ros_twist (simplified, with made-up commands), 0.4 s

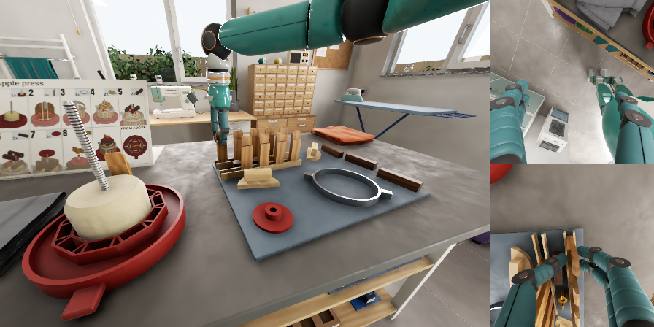R 578 -330 924, 5 -2 -100, 93 -37 6, 13, tips 0 -15 145, 12 14 146, -12 14 146. L 275 392 1181, 0 0 -100, 0 -100 0, 126, tips 0 75 145, 12 -74 147, -12 -74 147. Base. Head -42 26. Camera 176 -62 1071, 67 -61 -44, -67 -74 0

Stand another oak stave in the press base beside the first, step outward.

right_twist: {linear: {x: 0.000, y: 0.000, z: 0.022}, angular: {x: 0.00, y: 0.00, z: 0.01}}
right_gripper: {position: 0.000}
right_thumb: {thumb_x: 0.000, thumb_y: 0.043, thumb_z: -0.020}
right_index: {index_x: 0.000, index_y: -0.030, index_z: -0.014}
right_middle: {middle_x: 0.000, middle_y: -0.030, middle_z: -0.014}
left_twist: {linear: {x: 0.000, y: 0.000, z: 0.000}, angular: {x: 0.00, y: 0.00, z: 0.00}}
left_gripper: {position: 0.126}
left_thumb: {thumb_x: 0.000, thumb_y: 0.000, thumb_z: 0.000}
left_index: {index_x: 0.000, index_y: 0.000, index_z: 0.000}
left_middle: {middle_x: 0.000, middle_y: 0.000, middle_z: 0.000}
cmd_vel: {linear: {x: 0.000, y: 0.000}, angular: {z: 0.000}}
head: {pan: 0.00, tilt: 0.00}
